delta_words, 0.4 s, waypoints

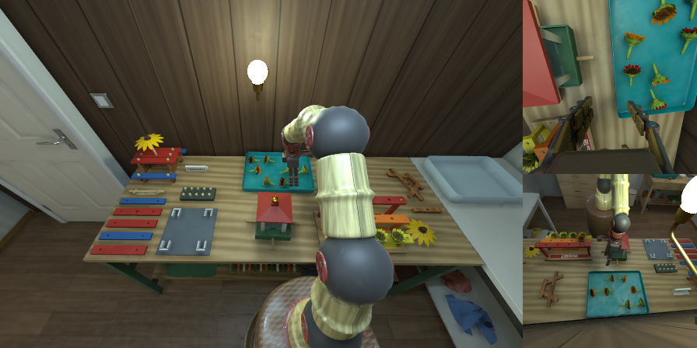R 163 747 651, 15 99 5, 8 -7 99, 70. Base. Camera 927, 0 74 67, 100 0 0

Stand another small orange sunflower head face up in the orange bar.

R left 118 down 48 away 73 tipnear 5 cw 6 tipright 17 close 1 B500500500
